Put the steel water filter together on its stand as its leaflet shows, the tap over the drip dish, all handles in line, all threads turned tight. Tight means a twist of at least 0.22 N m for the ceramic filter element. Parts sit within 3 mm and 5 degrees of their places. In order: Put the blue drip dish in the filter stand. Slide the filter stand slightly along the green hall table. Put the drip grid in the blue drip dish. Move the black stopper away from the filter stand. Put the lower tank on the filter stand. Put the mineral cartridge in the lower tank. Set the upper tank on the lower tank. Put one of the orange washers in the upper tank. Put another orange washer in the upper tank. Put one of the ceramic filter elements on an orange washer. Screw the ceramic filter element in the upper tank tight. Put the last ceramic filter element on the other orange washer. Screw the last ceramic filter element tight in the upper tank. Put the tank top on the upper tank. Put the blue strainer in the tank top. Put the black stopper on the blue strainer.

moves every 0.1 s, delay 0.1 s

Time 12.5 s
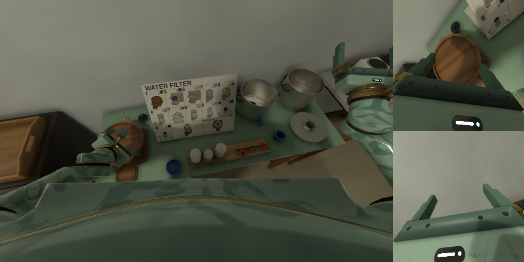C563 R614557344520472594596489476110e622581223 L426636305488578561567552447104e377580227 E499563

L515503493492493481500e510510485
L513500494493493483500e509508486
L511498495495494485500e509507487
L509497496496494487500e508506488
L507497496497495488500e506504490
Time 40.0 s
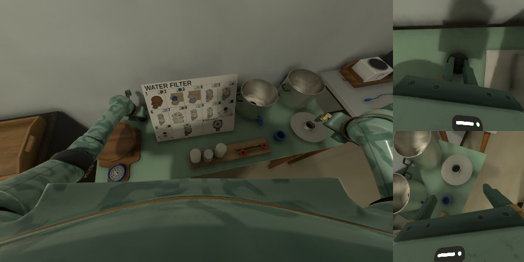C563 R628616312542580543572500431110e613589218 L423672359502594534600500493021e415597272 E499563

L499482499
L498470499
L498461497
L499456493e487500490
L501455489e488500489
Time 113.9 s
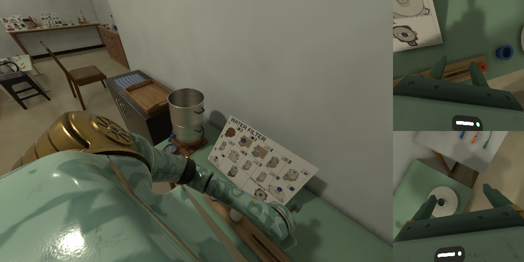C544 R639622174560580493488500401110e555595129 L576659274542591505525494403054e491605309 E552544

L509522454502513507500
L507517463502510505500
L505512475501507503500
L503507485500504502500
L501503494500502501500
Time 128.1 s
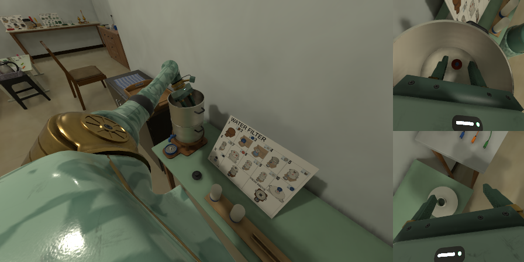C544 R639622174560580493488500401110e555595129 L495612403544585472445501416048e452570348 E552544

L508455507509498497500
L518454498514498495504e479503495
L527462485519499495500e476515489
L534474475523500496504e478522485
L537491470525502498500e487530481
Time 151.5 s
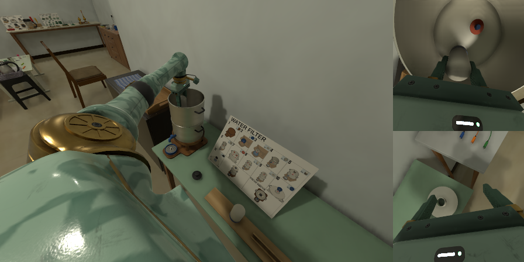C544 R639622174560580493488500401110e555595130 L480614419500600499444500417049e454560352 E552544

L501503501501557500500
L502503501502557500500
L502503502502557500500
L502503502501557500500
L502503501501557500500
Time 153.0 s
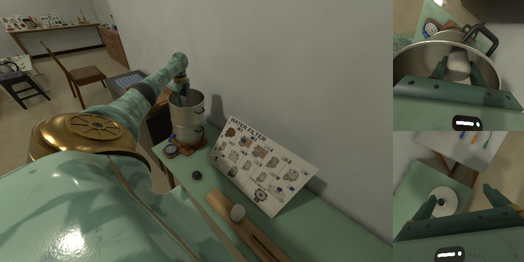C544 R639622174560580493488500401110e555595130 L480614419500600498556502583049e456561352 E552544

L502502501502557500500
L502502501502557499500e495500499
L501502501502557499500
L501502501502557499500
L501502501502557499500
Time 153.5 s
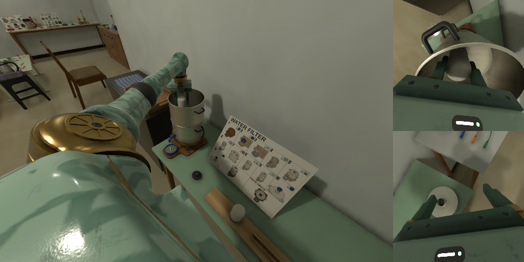C544 R639622174560580493488500401110e555595130 L480614419499600498600501494049e456561352 E552544

L501502501502557499500
L501502501502554499500
L501502501501534499500
L501502501501513499500
hold
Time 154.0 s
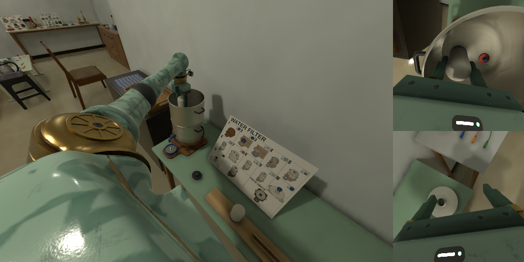C544 R639622174560580493488500401110e555595130 L480614419499600499563500423049e455562352 E552544

hold
L500500500500500500500
hold
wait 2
L500501501500499500511
L501501501501495499500
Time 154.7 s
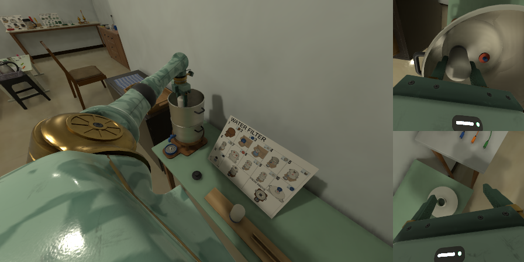C544 R639622174560580493488500401110e555595129 L480614419499600499563500422049e455562352 E552544

L501501501501476499500
L499500500500456499500
L499500499499447499500
L500500499499445500500
L500500500499444500500
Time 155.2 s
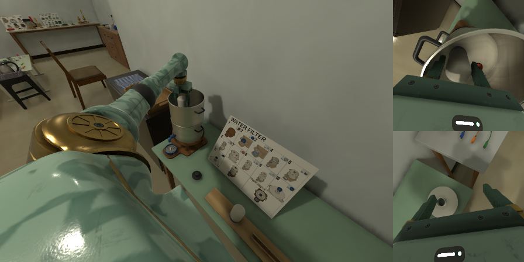C544 R639622174560580493488500401110e555595129 L480614419500600500594500466060e455562352 E552544

L500500500500444500500
L500499500500444500500
L500499500499444499500
L500500500499445499500
L500500499499445500500
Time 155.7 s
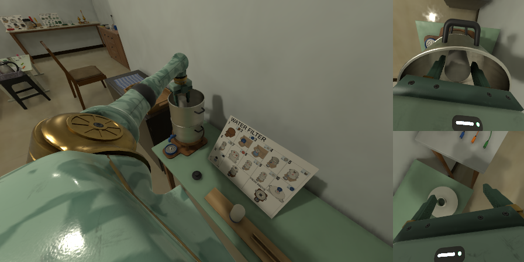C544 R639622174560580493488500401110e555595129 L480614420500600500577500564060e455562352 E552544

L499500499499444500500
L499499500500444499500
L500499500500444499500
L500500499499444500500
L500500499499445500500
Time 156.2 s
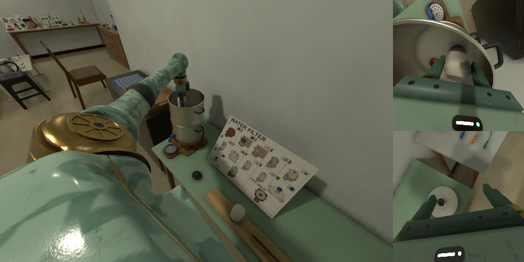C544 R639622174560580493488500401110e555595129 L480614419500600500484500599060e455562352 E552544

L500499500499444499500
L500499500499444499500
L500500500499445499500e499497501
L500500500500445500500
L500499500500444500500
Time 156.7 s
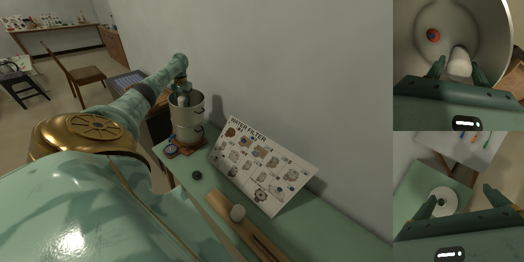C544 R639622174560580493488500401110e555595129 L480615419500600500407500536060e455561352 E552544

L500500499499444499500
L500500499499444499500
L499499500499445499500
L500499500500445500500
L500500500500445500500
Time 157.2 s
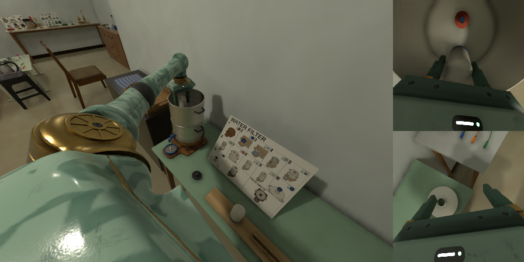C544 R639622174560580493488500401110e555595129 L480614419500600500421500438060e454561352 E552544

L500500499500447499500
L499498499500459499500
L499497499500474500500
L499498500499487500500
hold
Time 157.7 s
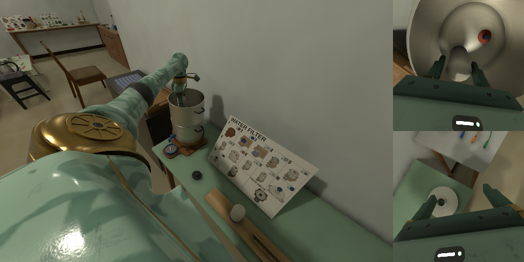C544 R639622174560580493488500401110e555595129 L480614419500600500491500400060e453561352 E552544

hold
hold
L500499499501501500460
L500500499501502500460
L500503500500508500460
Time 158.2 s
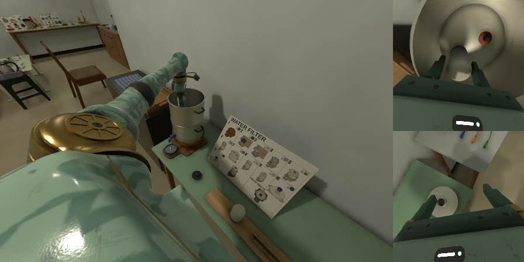C544 R639622174560580493488500401110e555595129 L480614419500600500495500400052e454561352 E552544

L500506500500517500490
L500507500500533500490
L500507500501546500490
L500507500501552500500
L500507500501553501500
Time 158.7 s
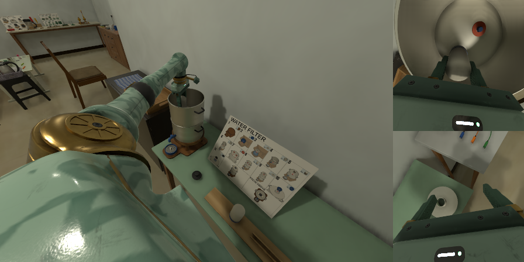C544 R639622174560580493488500401110e555595130 L480614419500600500452500412048e454561352 E552544

L500506501502553500500
L500506501502551500500
L500506501501539500500
L500506501501526500500
L500506501501519500500
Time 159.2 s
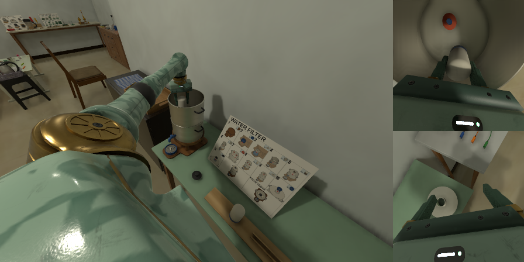C544 R639622174560580493488500401110e555595130 L480614419500600499402500483048e455561352 E552544

L500506501501518500500
L500506501501518500500
L500506501501518500500
L500506501501518500500
L500506501501518500500
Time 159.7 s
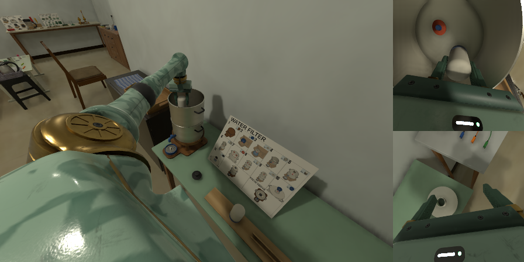C544 R639622174560580493488500401110e555595130 L480614419500600499401500516048e455561352 E552544

L500506501501518500500
L500506501501518500500
L500506501501518500500
L500506501501520500500
L500506501501532500500
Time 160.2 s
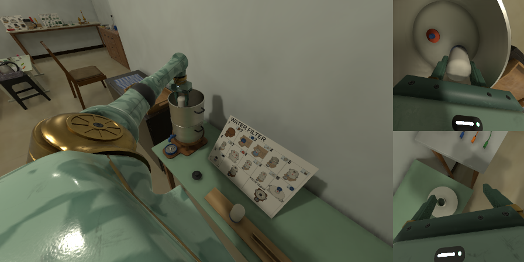C544 R639622174560580493488500401110e555595130 L480614419500600500412500547048e455562352 E552544

L500506500501545500500
L500506500501552501500
L500506500501553501500
L500506500501553501500
L500506500501553501500
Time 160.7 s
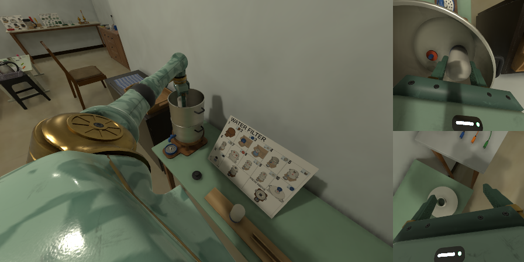C544 R639622174560580493488500401110e555595130 L480614419501600499471501596048e455562352 E552544

L500505500502554501500e496500500
L500505500502551501500
L500505500502539501500
L501505500502526501500
L501505501502519500500
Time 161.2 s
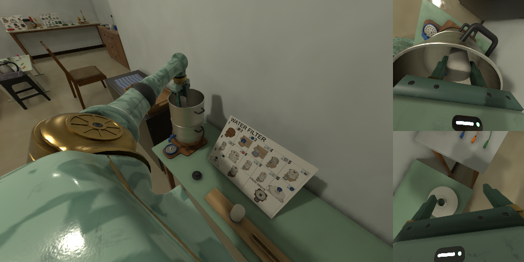C544 R639622174560580493488500401110e555595130 L480614419500600499556501583048e455561352 E552544

L500505500502518500500
L500505500502518500500
L500505501502518500500
L501505500502518500500
L500505500502518500500
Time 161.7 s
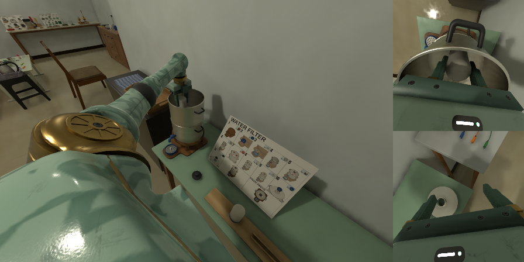C544 R639622174560580493488500401110e555595130 L480614419500600499580501559048e455561352 E552544

L500505500501518500500
L500505500501518499500
L500505500501518499500
L500505500501520500500
L500505500501532500500
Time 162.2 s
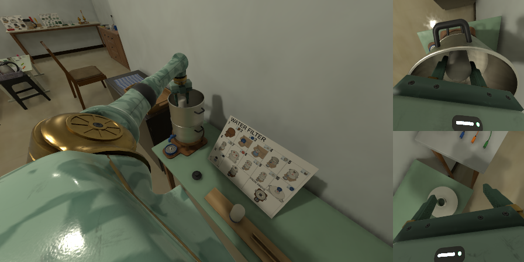C544 R639622174560580493488500401110e555595130 L480614419500600499595501530048e455562352 E552544

L500505500502543500500
L500505500502540500500
L500505500501529499500
L500505500500520500500
L500505500500514500500
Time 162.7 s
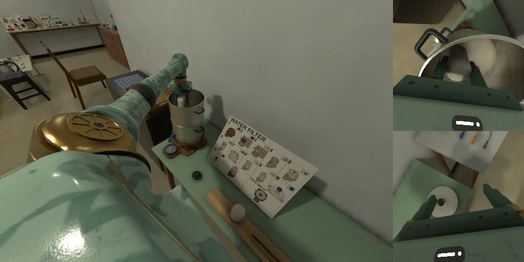C544 R639622174560580493488500401110e555595130 L480615419500600500595500470048e455562352 E552544

L500505500500508500500
hold
hold
L500505500500507500500
L500505500501511500500
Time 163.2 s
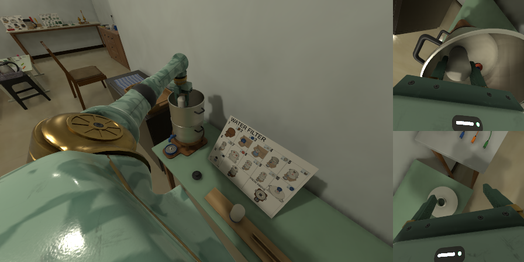C544 R639622174560580493488500401110e555595130 L480615419500600500591500459048e455562352 E552544

L500505500501509500500
hold
hold
L500502500500501500511
L499500500
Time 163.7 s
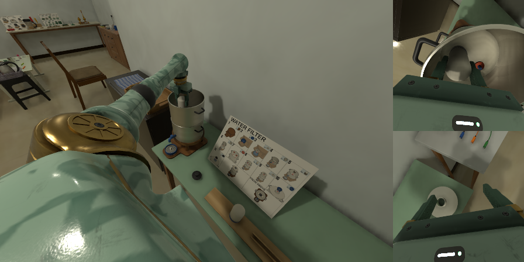C544 R639622174560580493488500401110e555595130 L480615419500600500587500450048e455562352 E552544

L499499500500500500500
hold
hold
L500500500
hold
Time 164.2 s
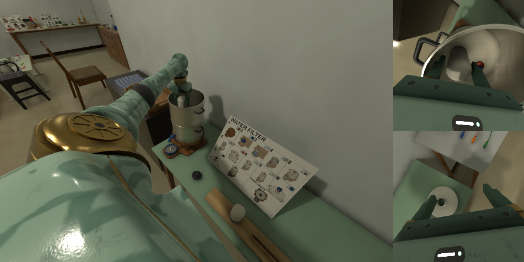C544 R639622174560580493488500401110e555595130 L480614419500600500587500450059e454562351 E552544

hold
hold
L500493500
L500486500
L499480500
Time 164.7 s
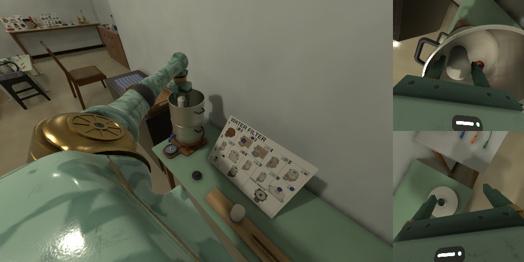C544 R639622174560580493488500401110e555595129 L480613419500600500587500450059e454562351 E552544

L499478499
L500477499
L500476499
L501474499
L505473498501497499500
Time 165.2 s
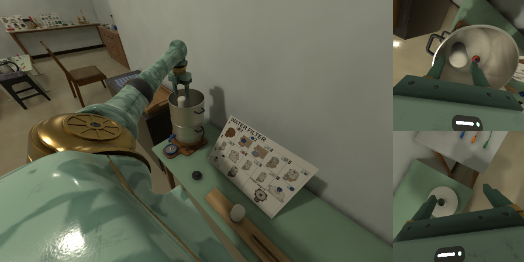C544 R639622174560580493488500401110e555595129 L480601419500600501587500450059e453558352 E552544

L519478494505490497500
L534484488508482494500
L547488479511475491500
L553490469512470489503
L551493459510469487500
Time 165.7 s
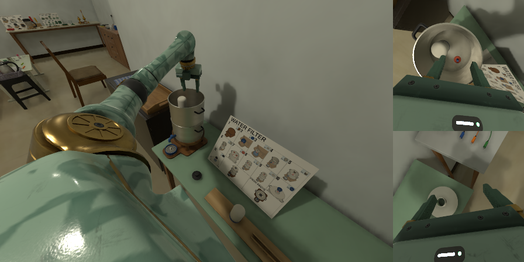C544 R639622174560580493488500401110e555595129 L496591413507598516598497478061e449558351 E552544

L545497452508471486500
L537504451504474486500
L531512451500476487505
L527523450497476487500
L524532448495476487503
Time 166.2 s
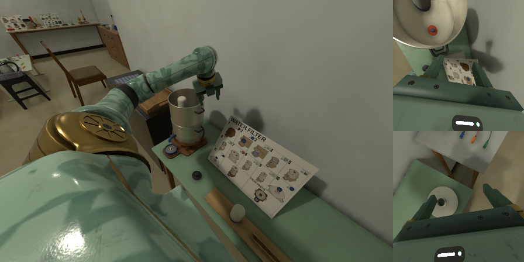C544 R639622174560580493488500401110e555595130 L517592388516593533593474527067e442561349 E552544

L522536446493476487500
L521536445491476487503
L519536444490477487500
L518535444490477488503
L517535444489476490500
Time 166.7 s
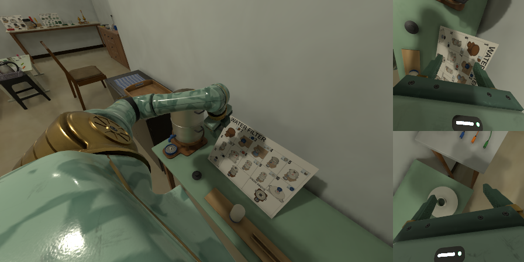C544 R639622174560580493488500401110e555595129 L528611359524592530564462567076e443570346 E552544

L516535443488476492500
L515536443486476495500e522537482
L513536443485476497500
L512536443485475501500
L512535443485475504500
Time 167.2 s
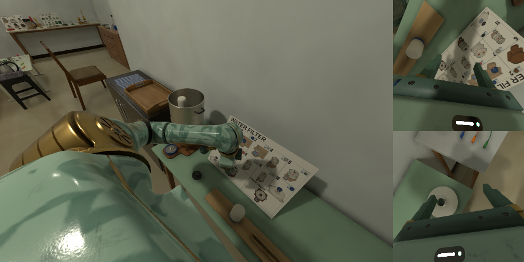C544 R639622174560580493488500401110e555595129 L536631328522596519523476595076e453588338 E552544

L512535443486475506500
L510534445488475508500
L508528453491479509500
L507522462493483507500e523517475
L505515474495488505500e514512481
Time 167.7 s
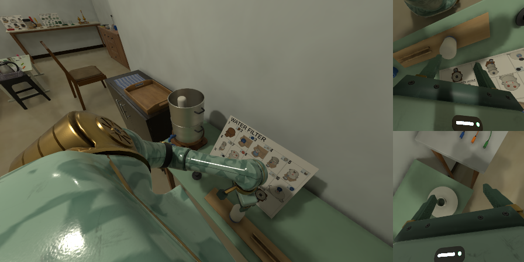C544 R639622174560580493488500401110e555595130 L541648301504600504482497598076e470602324 E552544

L502509484497492503500
L501504493
L500501497499499500500
hold
hold
